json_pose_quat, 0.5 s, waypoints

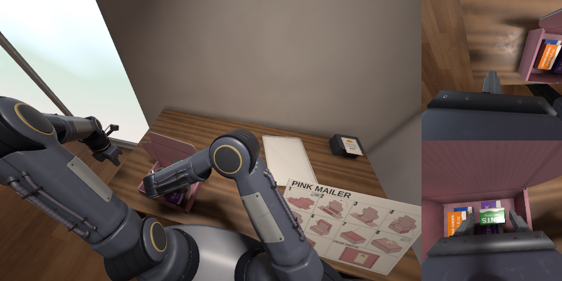R 337 218 72, 49 -9 -87, -18 -98 0, 79. L 336 510 147, 0 0 -100, -18 -98 0, 0. Base. Head 11 49. Camera 49 18 742, 64 13 -76, 20 -98 0
{"right": {"position": [0.337, 0.218, 0.072], "rotation": [0.024, 0.962, -0.086, 0.257], "gripper": 0.079}, "left": {"position": [0.336, 0.510, 0.147], "rotation": [0.000, 0.996, -0.089, -0.001], "gripper": 0.000}, "base": [0.000, 0.000, 0.000], "head": [0.196, 0.856]}

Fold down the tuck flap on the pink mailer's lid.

{"right": {"position": [0.334, 0.226, 0.194], "rotation": [0.022, 0.967, -0.085, 0.240], "gripper": 0.040}, "left": {"gripper": 0.003}, "head": [0.194, 0.856]}
